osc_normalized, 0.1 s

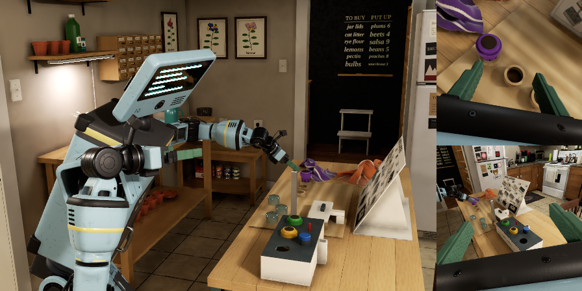R 294 -316 416, 72 69 -7, 69 -71 15, 110. L 633 576 111, 72 20 -67, 25 -97 -1, 72. Base. Camera 475 -1387 703, -8 97 -24, 100 8 -2

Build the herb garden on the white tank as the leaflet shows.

[0.000, 0.000, 0.000, 0.000, 0.000, 0.000, -1.00, 0.045, 0.090, -0.004, -0.002, -0.007, 0.042, -0.31, 0.000, 0.000, 0.000]
